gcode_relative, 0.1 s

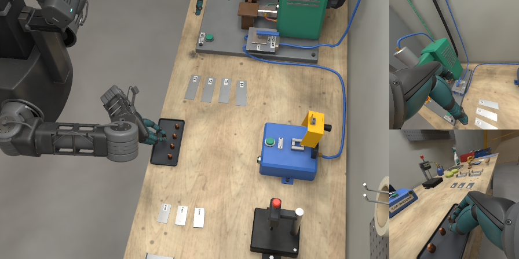R 409 -4 47, 73 19 -66, 25 -97 0, 3, tips 15 32 124, 16 58 125, 6 44 71, -10 40 63. L 557 291 425, 11 -7 -99, -73 -68 -4, 96, tips 15 12 123, 21 -106 124, 4 -106 125, -13 -107 122. Base. Camera 775 -922 1537, -14 54 -83, 98 17 -6

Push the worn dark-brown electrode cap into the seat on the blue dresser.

T1 G91 G1 X6.0 Y-7.1 Z17.0 A0.0 B0.0 C-2.3 S0.0
T1 M100 (thumb) -0.5 -4.2 1.5
T1 M100 (index) -1.0 3.6 1.6
T1 M100 (ring) 0.0 0.0 -1.6
